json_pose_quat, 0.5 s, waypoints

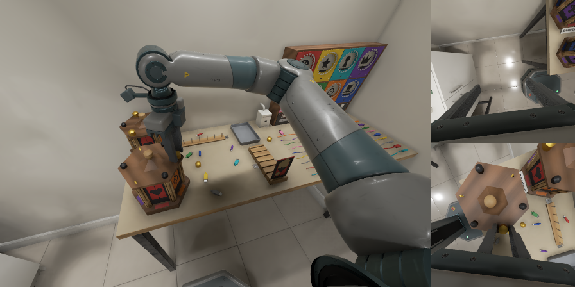R 499 6 174, 0 0 -100, 87 -48 0, 34. L 458 536 295, 0 0 -100, 0 -100 0, 128. Base. Head -16 42. Camera 135 -21 528, 71 -21 -67, -27 -96 0
{"right": {"position": [0.499, 0.006, 0.174], "rotation": [0.001, -0.861, -0.508, 0.001], "gripper": 0.034}, "left": {"position": [0.458, 0.536, 0.295], "rotation": [0.001, 1.000, 0.001, -0.001], "gripper": 0.128}, "base": [0.000, 0.000, 0.000], "head": [-0.279, 0.733]}

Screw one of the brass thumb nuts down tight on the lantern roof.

{"right": {"rotation": [0.001, -0.835, -0.550, 0.001], "gripper": 0.000}, "left": {"position": [0.458, 0.536, 0.296], "rotation": [0.000, 1.000, 0.001, -0.001]}, "base": [0.000, -0.001, 0.000]}
